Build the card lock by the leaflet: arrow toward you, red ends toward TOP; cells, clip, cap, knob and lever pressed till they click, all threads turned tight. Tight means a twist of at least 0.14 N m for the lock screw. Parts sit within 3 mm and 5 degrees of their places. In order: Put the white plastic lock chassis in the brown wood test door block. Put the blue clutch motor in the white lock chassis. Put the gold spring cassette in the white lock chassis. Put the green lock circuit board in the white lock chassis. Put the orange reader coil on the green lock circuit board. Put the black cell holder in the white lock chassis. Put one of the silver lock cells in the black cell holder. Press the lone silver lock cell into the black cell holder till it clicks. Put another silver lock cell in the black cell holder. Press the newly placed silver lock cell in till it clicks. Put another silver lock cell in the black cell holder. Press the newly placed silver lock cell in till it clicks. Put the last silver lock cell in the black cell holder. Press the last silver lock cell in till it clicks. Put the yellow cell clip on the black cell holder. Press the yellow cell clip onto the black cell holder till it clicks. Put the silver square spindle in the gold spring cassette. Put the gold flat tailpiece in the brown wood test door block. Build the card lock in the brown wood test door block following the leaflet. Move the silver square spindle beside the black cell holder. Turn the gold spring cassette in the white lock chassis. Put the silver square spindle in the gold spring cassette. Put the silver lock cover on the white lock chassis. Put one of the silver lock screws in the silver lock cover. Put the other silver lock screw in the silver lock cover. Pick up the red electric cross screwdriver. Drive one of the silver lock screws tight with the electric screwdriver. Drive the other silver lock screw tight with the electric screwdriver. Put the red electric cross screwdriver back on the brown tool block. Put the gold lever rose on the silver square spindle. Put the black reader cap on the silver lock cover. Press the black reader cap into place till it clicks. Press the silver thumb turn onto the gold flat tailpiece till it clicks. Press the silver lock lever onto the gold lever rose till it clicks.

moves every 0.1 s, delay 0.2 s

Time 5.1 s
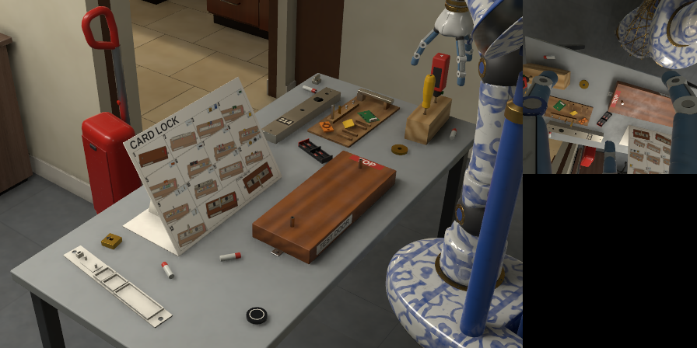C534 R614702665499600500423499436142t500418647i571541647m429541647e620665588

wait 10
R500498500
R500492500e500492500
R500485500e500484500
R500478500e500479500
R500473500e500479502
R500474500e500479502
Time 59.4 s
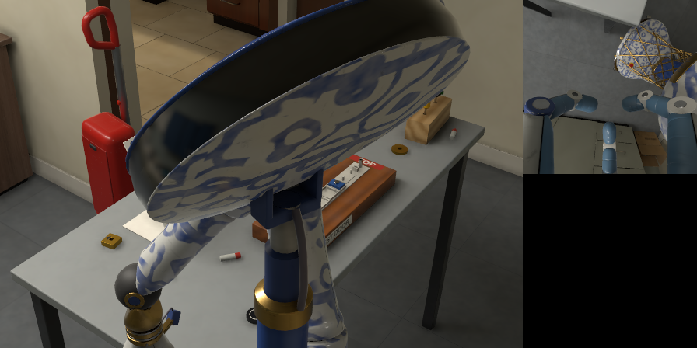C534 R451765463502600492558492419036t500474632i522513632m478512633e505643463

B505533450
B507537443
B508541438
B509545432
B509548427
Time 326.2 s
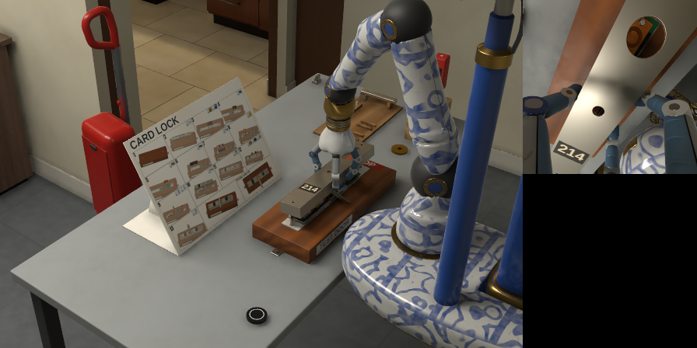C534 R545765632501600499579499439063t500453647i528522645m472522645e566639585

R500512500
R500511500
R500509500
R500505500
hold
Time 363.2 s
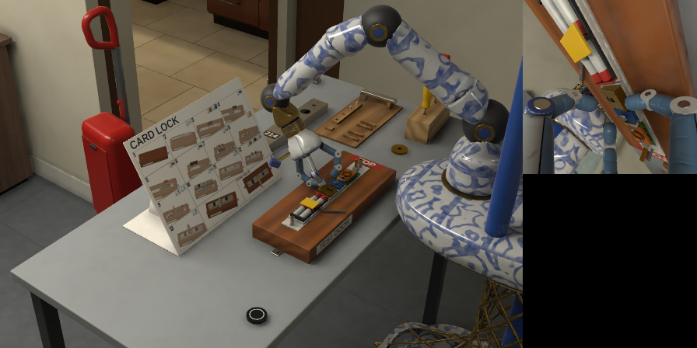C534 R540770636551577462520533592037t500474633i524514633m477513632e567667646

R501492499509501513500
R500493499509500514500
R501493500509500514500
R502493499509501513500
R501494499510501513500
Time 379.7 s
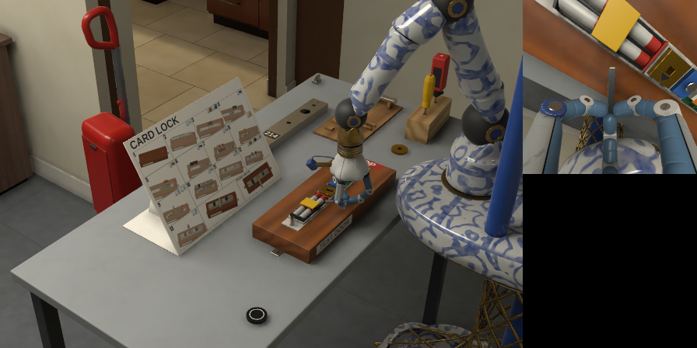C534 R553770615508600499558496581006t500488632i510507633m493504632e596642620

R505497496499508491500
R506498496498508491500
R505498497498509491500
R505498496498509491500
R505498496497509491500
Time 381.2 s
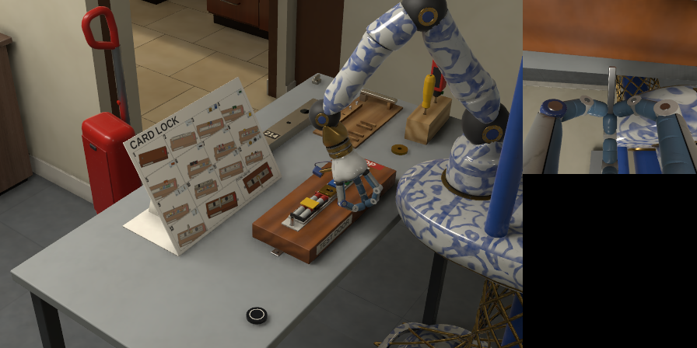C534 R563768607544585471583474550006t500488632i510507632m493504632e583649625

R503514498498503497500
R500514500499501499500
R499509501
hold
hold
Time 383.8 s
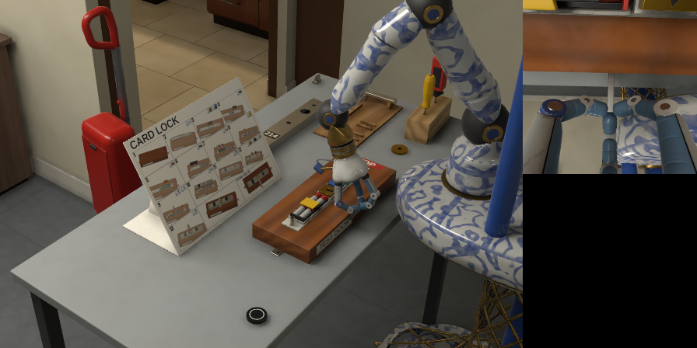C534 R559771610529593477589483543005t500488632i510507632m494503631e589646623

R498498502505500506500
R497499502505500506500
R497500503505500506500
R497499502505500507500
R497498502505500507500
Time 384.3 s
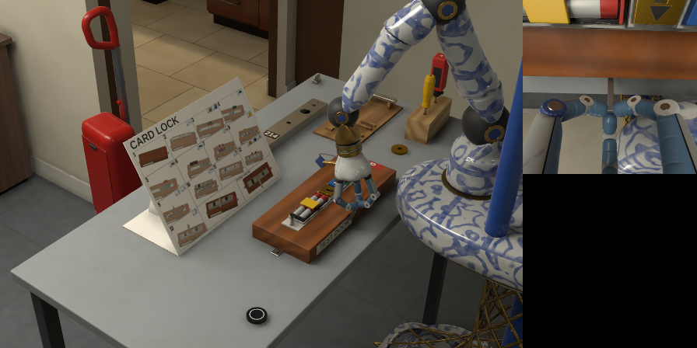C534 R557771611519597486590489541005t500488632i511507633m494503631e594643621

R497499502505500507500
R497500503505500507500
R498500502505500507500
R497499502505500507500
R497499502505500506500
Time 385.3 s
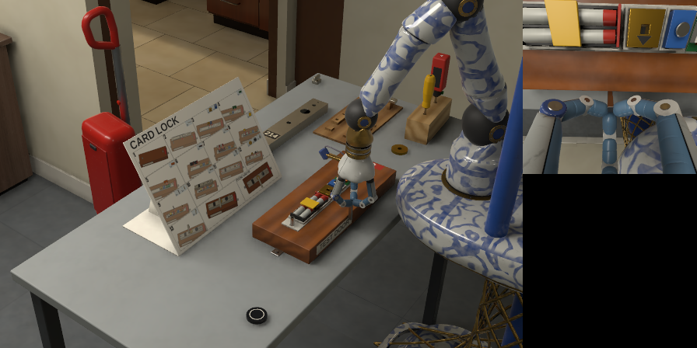C534 R555770613500600499591500540005t500488632i511507633m494503631e601640618

R502487500
R499486501
R499487501
R500492500501500500500
R500497500
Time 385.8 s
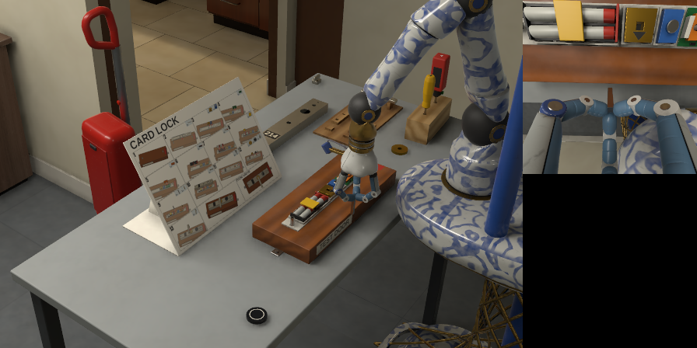C534 R556764613500600499591500541005t500488632i511507633m494503631e607638619

R500500500500500500500
hold
hold
R497494504
R494488509
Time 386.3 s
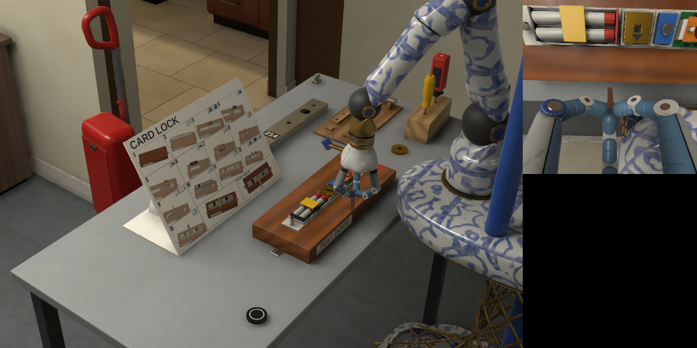C534 R556763613500600500591500541005t500488632i511507633m494503631e608638619

R491487515500501500500
R489491518
R487495520
R487498521501501499500
R487500521
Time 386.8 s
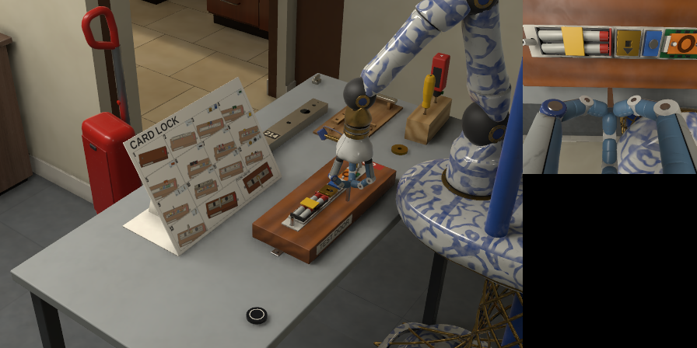C534 R551759619500600500592500540005t500488632i511507633m494503631e608638622

R487501520
R486501520
R487502520500501500500
R491506515
R494508510
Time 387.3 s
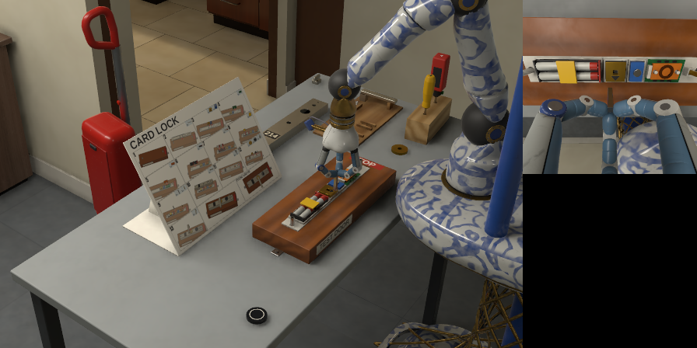C534 R545759630501600500592499539005t500488632i511507633m494503631e602640623

R497506505
hold
hold
hold
R501501499500501501500
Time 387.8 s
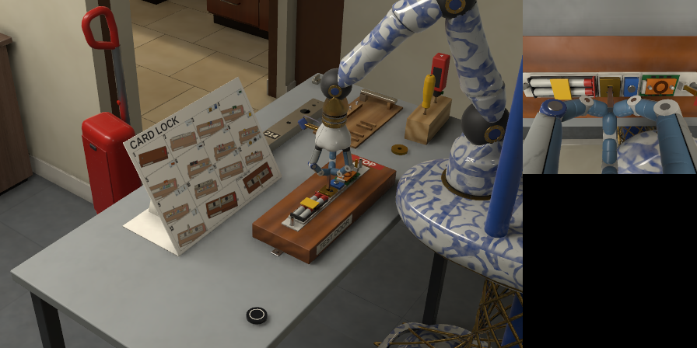C534 R542762634501600500592499538005t500488632i511507633m494503631e599641624

R501503499500502501500
hold
hold
hold
R500501500
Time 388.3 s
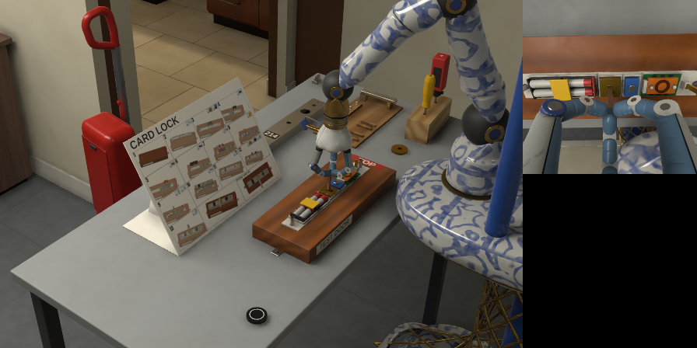C534 R543762633500600500593500537005t500488632i511507633m494503631e599641623

R499503500500501500500
R500505500
R500504500
R500504500
R500504500
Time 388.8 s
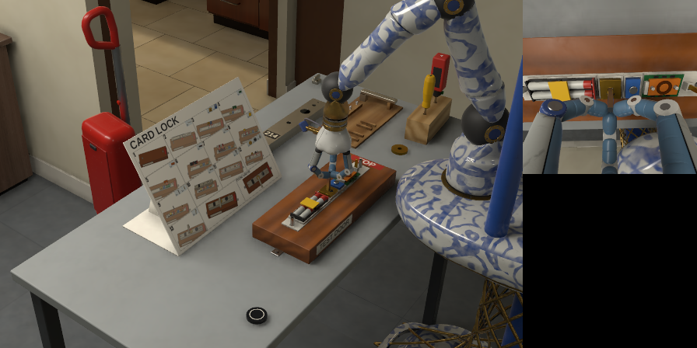C534 R542764633500600500593500536005t500488632i511507633m494503631e597641623

R500505500
R500504500500501500500
hold
hold
R500500500
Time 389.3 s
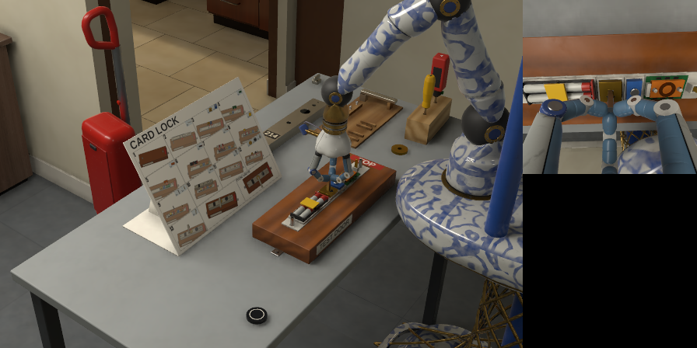C534 R542766633500600500594500535005t500488632i511507633m494503631e596642623

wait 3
R500500500t500502499i499497499
Rt500501500i500499500
Rt500499500i501500500
Rt500498500i501501500m499501500
Rt500497500i502501500m498501500
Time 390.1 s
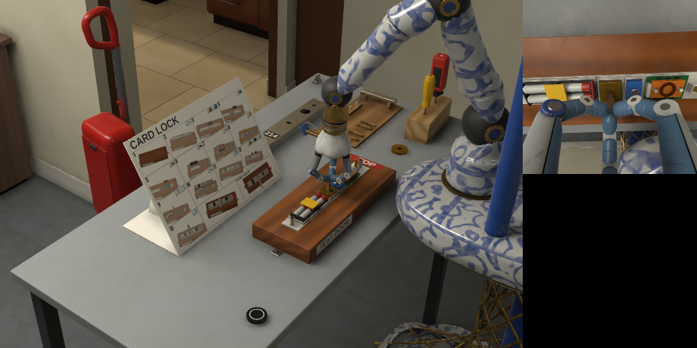C534 R542766633500600500594500535005t500488632i511507633m494503631e596642623

Rt500497500i503502500m497502500
Rt500494500i505503500m492505501
Ri505502500m491505501
Rt500496500m493504502
Rm496503501
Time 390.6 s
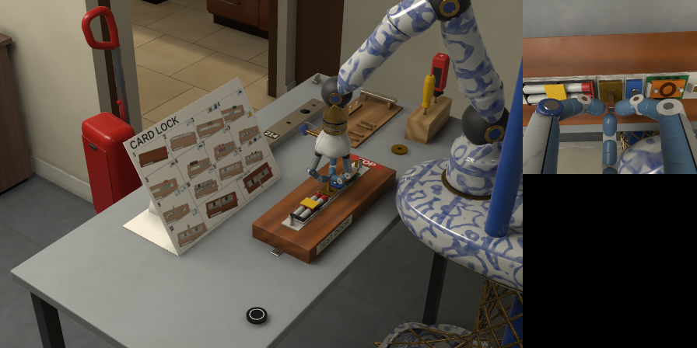C534 R542766633500600500594500535016t500483632i515510633m489506631e595642623

hold
hold
Rm499500500
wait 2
R500492500
R500485502501499499500
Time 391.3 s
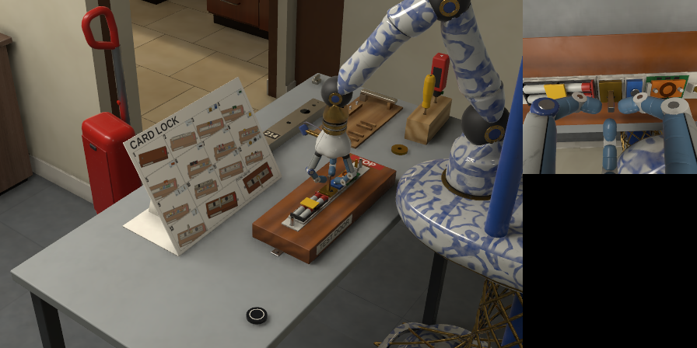C534 R542766633500600500594500535024t500480632i517510633m483510632e595642623

R497486514501495500500
R493492528500490500500t500497500i502501500m497502500
R489496542500482500500t500492500i507504500m493505500
R487498551500476499500t500487502i512507502m488507503
R486500555500470500500t500486506i515508508m485508509
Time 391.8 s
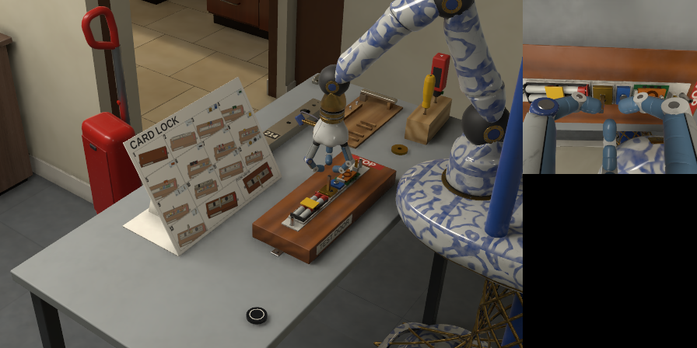C534 R540761644500600501588499548030t500477633i519511633m480511632e596642627

R486500555500467500500t500483514i513507512m484509514
R487499553500465500500t500482512i514508511m484509511
R487499552501464500500t500484507i514508507m487508506
R487500550501463500500i510506502
R488500550500463500500
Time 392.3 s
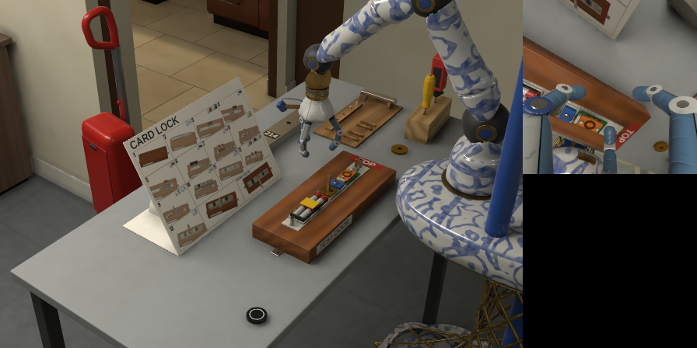C534 R533761671501600500546499589081t500451647i541524646m458524647e588647640

R488499549500463500500t500498500
R488499549500464501500t500499500
R487499550500463501500
R487500551500464500500
R487500552501465500500
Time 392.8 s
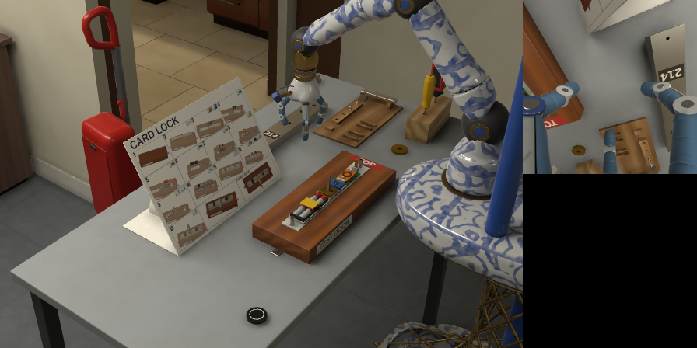C534 R526761700501600500475501597092t500446647i547527646m454527647e583656657

R487501553501465501500
R486505555500468501500
R486510554500472500500
R488520547501478500500
R491528536501485501500
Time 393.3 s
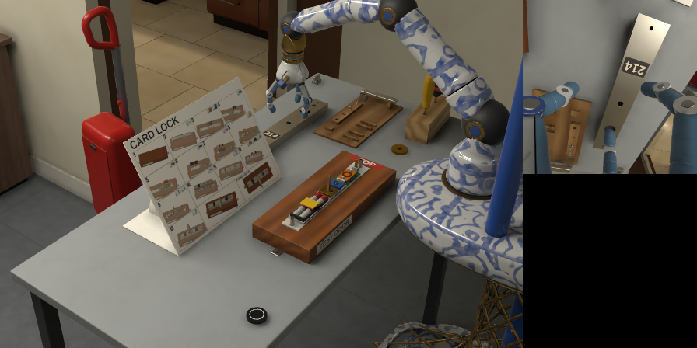C534 R520763725501600499430501571092t500446647i547527646m454527647e578674675

R495530521501493501500
R497527508
R498516501
R499506499
hold
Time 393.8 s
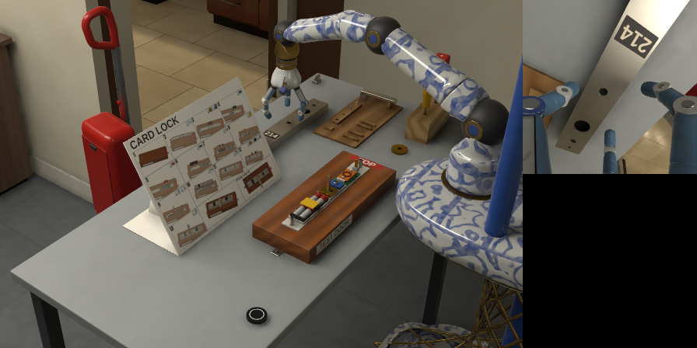C534 R517776735501600500421501561092t500446647i547527646m454527647e575690682

hold
R500508499
R501516499500499500500
R501520499
R500517500
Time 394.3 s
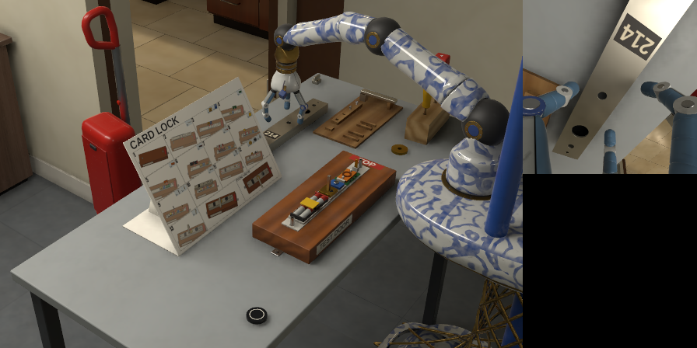C534 R517779735500600500420500560092t500446647i547527646m454527647e574691682

R500510500
hold
hold
R500500500t500502500i497498501m502499500
Rt500508500i492495501m507496500
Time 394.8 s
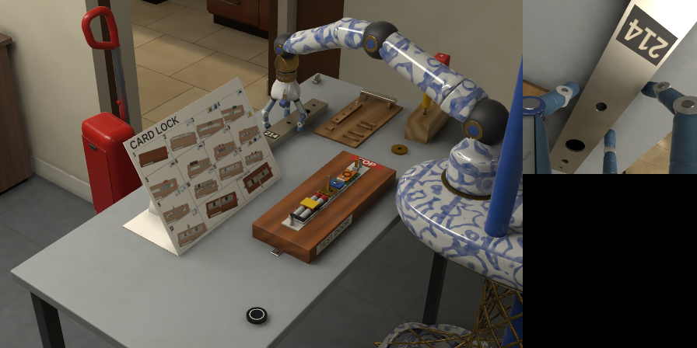C534 R517784735500600500420500560092t500446647i547527646m454527647e574693683

Rt500501500i498499501m501499500
Rt500505499i493496499m507496499
Ri497498500m503498500
Rt500505500i496497499m504497500
Rt500502500
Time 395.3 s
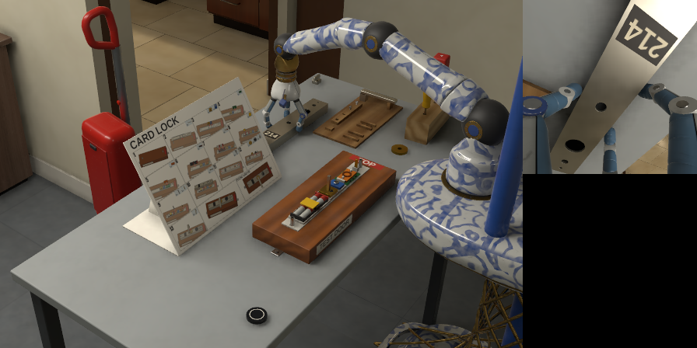C534 R517784735500600500420500560079t500452646i540524647m460524647e574693683

Rt500506500i492495499m508495499
Rt500511498i487492497m513492497
Rt500512498i487491497m513492497
Rt500515497i489490497m510491497
R500499500i494490498m506491498
R500497500t500514498i495489498m505490498
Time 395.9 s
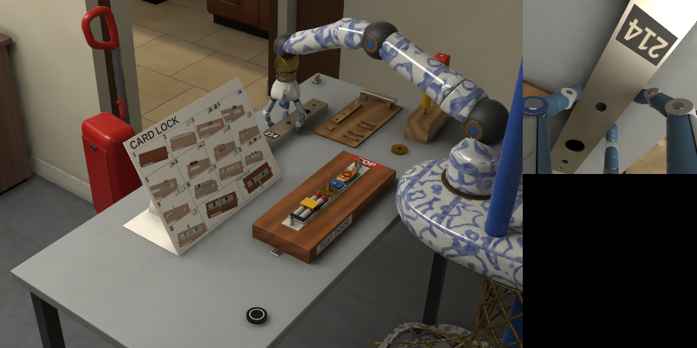C534 R517784735500600500420500560067t500453646i531522645m469522646e574693683

R500492500m504489498
R501487500i496488498
R501484499
R500484499
R500489500i497489499m503489499
hold
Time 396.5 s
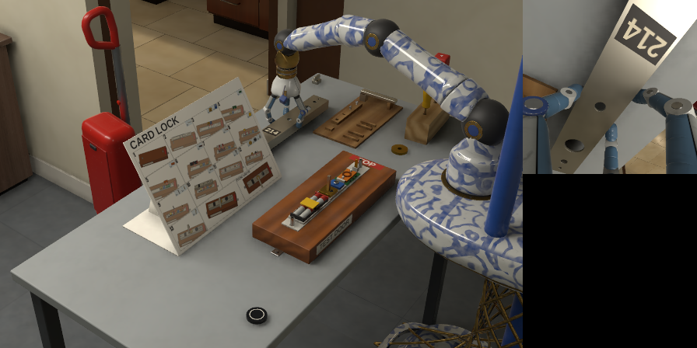C534 R517779735500600500420500560067t500452647i532521645m468521646e575690682

Ri498489499m502489499
hold
R500497499
R500486499i498489498m501489498
R500473500
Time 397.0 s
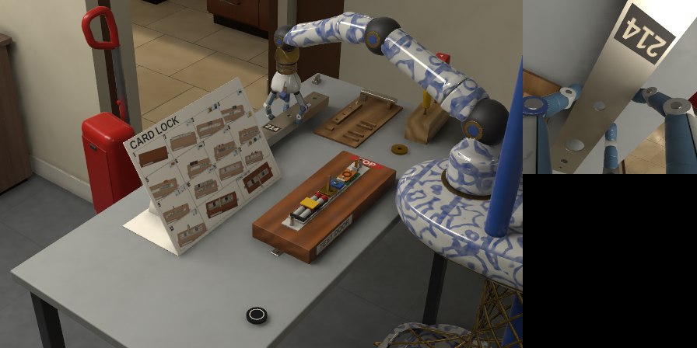C534 R517777735500600500420500560067t500452647i532520646m468520646e575689682

R501459500
R503451498
R509447492
R516450485
R526459477
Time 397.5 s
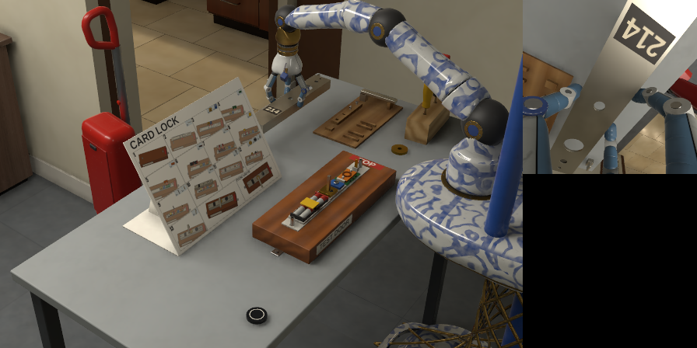C534 R519755733500600501420500560067t500451647i532520646m468520646e578679679

R534470470
R540482465
R542490463e536458474
R542496461
R540498460
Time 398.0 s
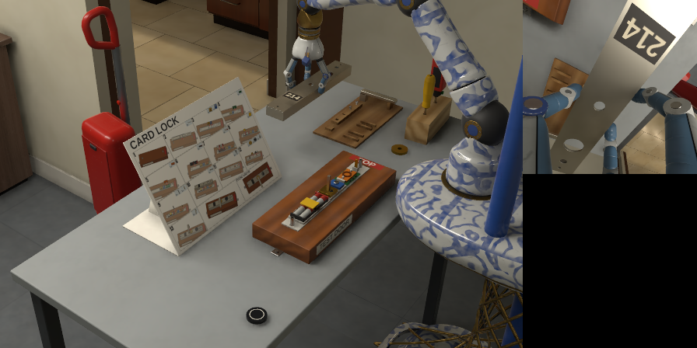C534 R536744718499600501420499560067t500451647i532520646m468520646e594655666

R536499457
R532499453
R525500449
R518500446
R508500444
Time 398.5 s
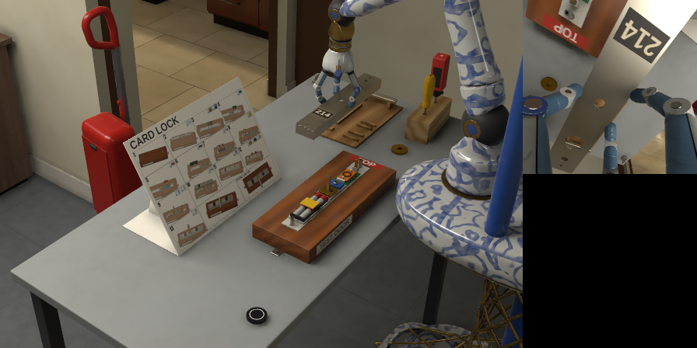C534 R553744695499600501420499560067t500451647i532520646m468520646e608641649

R499499444
R491499444
R485499446
R481500447
R479502448
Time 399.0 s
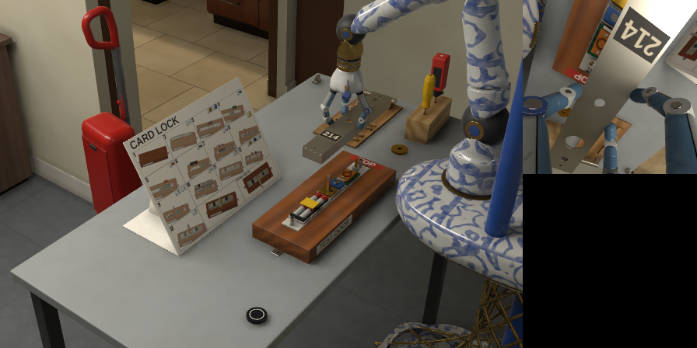C534 R551744667500600501420500560067t500451647i532520646m468520646e614637637

R478506448
R478511450
R481522459
R486530469
R492532482
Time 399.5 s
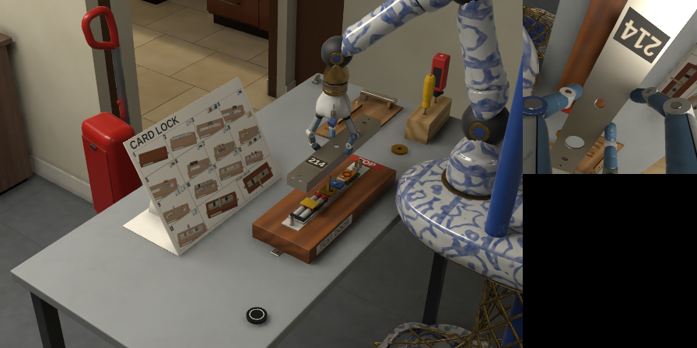C534 R541749642501600501420500560067t500451647i532520646m468520646e606639635

R497526493
R500515499
hold
hold
R500499500
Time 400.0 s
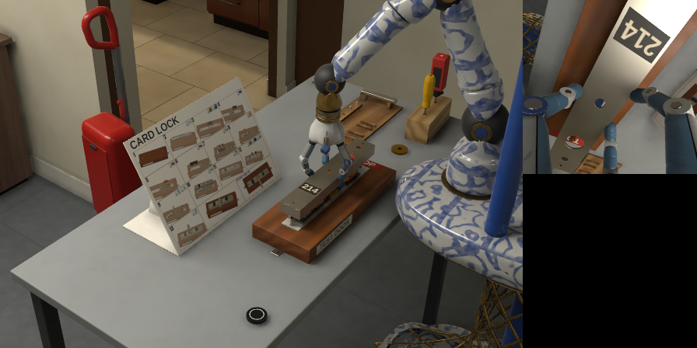C534 R539760637501600500420501560067t500451647i532520646m468520646e598642637

hold
R500500500499500500500
R499501499498500500500
R499501499498500500500
R499502500498500500500
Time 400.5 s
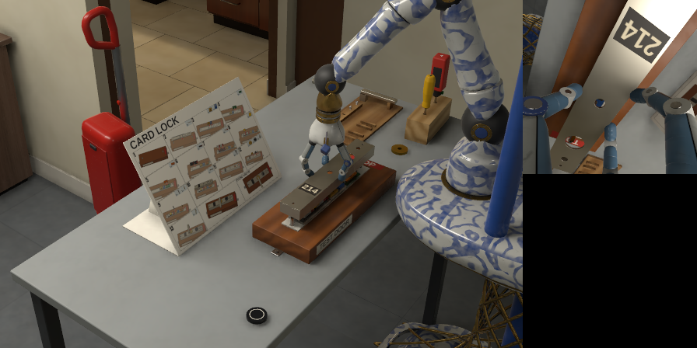C534 R538761637501600499420501560067t500451647i532520646m468520646e598642637

R500504500
R500506500
R500508500
R500510500
R500511500
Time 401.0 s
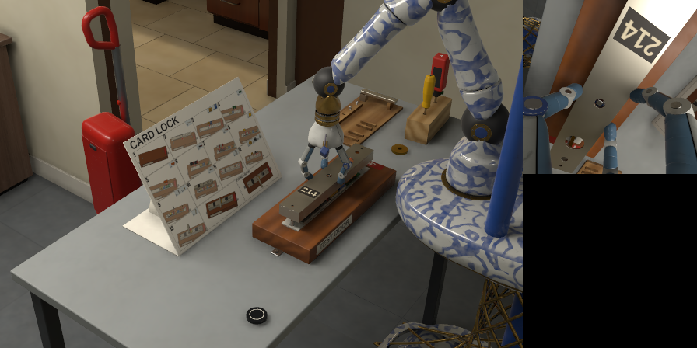C534 R538764637501600497420502560067t500451647i532520646m468520646e596643639

R500512500
R500511500
R500509499
R500505499
R500501500
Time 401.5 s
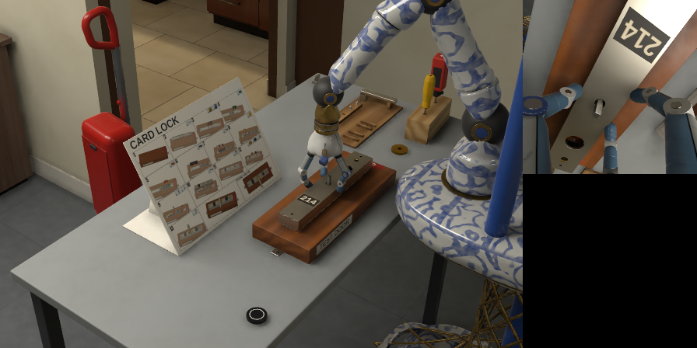C534 R538770636501600497420502560067t500451647i532520646m468520646e591645640

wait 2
R500500500t500508499i499496500m501496500
Rt500500501i499500500m501500500
Rt500499500i501500501m499500501
Rt500499500i502500501m498500501
Rt500498499i503500500m497500500
Rt500498500i503501500m497501500
Rt500495500i511505500m489505500
Rt500497500i512505500m488506500
Rt500500499m491504500
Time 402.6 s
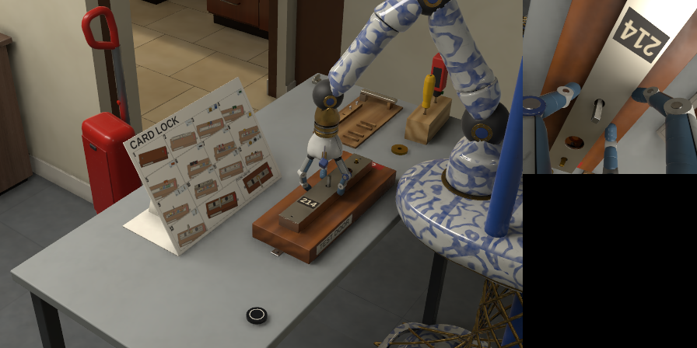C534 R538771636501600497420502560074t500447647i535522647m465522647e591646640

Rt500502500
hold
Rm499500500
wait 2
R500492500
R500484500
